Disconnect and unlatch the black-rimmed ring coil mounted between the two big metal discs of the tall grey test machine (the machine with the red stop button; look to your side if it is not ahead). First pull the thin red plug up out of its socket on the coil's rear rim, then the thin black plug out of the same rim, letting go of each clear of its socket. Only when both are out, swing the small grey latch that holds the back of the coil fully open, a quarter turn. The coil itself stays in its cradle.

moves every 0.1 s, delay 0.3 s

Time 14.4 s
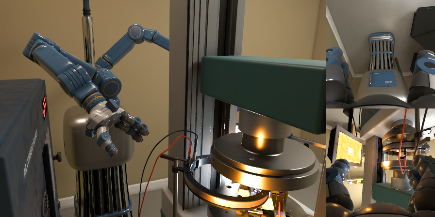C514 R479559404568564464547500588100t500438616i515560617m485560617e395505481 L535567625500600500536500407115t500572616i515429617m485429617e464485637

R521513491500491497500t500504500
R523513491500490496500t500504500i500495500m500495500
R524510493499490495500t500504500i500495500m500495500
R523507494499490494500
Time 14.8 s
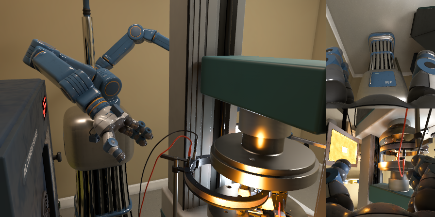C514 R485563401572562471539498592093t500442616i515557617m485557617e397513475 L535567625500600500536500407115t500572616i515429617m485429617e464485637

R522506495499491493500t500504500
R522505495499491493500t500502500i500498500m500498500
R521503498499491492500t500507500i500493500m500493500
R520501501500491491500t500503500i500495500m500495500
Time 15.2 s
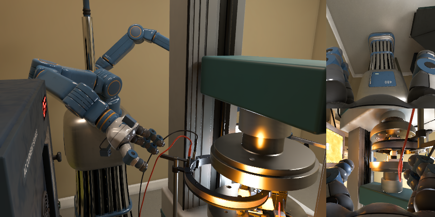C514 R496567399581555482524496597085t500445616i515553617m485553617e402529468 L535567625500600500536500407115t500572616i515429617m485429617e464485637

R518501504500491491500t500508500i500491500m500491500
R517500505500490491500t500511500
R516499506501490491500t500511500i500489500m499489500
R516499507501491492500t500511500i500488500m499488500
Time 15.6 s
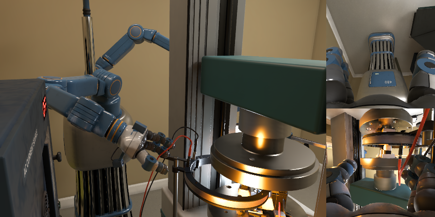C514 R503568398589546493511495599076t500449616i515548617m485548617e407538464 L535567625500600500536500407115t500572616i515429617m485429617e464485637

R516499507501491492500t500512500i500488500m499488500
R515499508501491492500t500503499i500498500m499499500
R514499508501493494500t500509498i500494499m498494499
R513499509501496496500t500505500i500496500m498496500
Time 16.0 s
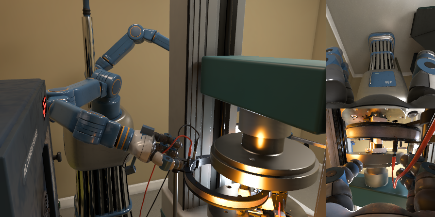C514 R510568401594534507495494600054t500461616i515538618m486537617e415548462 L535567625500600500536500407115t500572616i515429617m485429617e464485637

R511499510501498497500t500510500i500490500m497490500
R510498511m496493500
R510497511t500505498i499496499m496496499
R509497511500500500500t500502500i498499500m495499501
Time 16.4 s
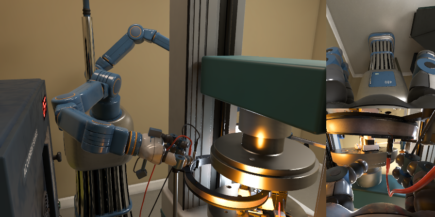C514 R516568405595525516485494599038t500469616i517530617m489529617e422554461 L535567625500600500536500407115t500572616i515429617m485429617e464485637

R508498508t500502500i497498500m495499501
Rt500505499i496497500m495497500
Rt500501501i497501502m495500501
Rt500501500i497502501m495500501
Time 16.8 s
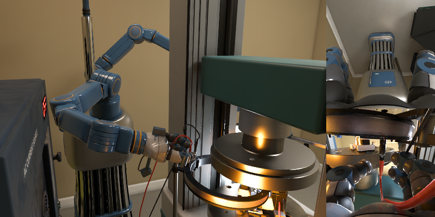C514 R518568408595526517484494599027t500474615i519524616m490524616e420554461 L535567625500600500536500407115t500572616i515429617m485429617e464485637

Rt500506497i496497499m495496499
R505496503t500500501i496501501m495502501
R506496503t500504499i496499500m495499500
R506496503t500498502i496503502m494502502
Rt500503501i496499502m494498502
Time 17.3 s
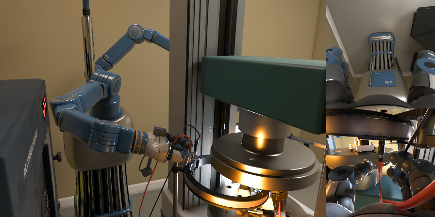C514 R518568408595526517484494599022t500477615i519521616m490521616e420554461 L535567625500600500536500407115t500572616i515429617m485429617e464485637

Rt500503501
Rt500505500i496498501m494497501
Rt500505500i496497501m494496501
R505496502t500505500i496497501m494496501
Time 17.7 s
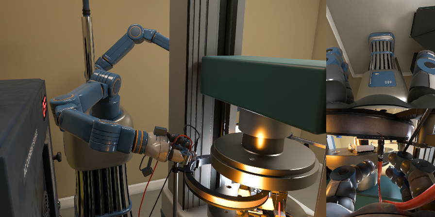C514 R518568408595526517484494599019t500478616i519520616m491519616e420554461 L535567625500600500536500407115t500572616i515429617m485429617e464485637

Rt500505500i496497501m494495503
Rt500500499i496496501m494494503
Rt500499499i496494503m494494501
Ri497494502m494499499
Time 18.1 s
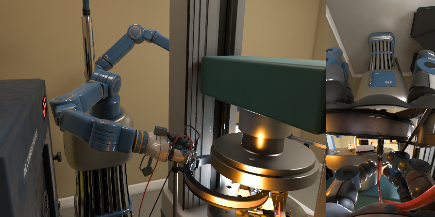C514 R519568409595526517484494599009t500484616i519516617m491514617e420554461 L535567625500600500536500407115t500572616i515429617m485429617e464485637

Ri497493501
Ri498493499
Rt500503499i498496498m495498500
Rt500508496i499492495m496493498
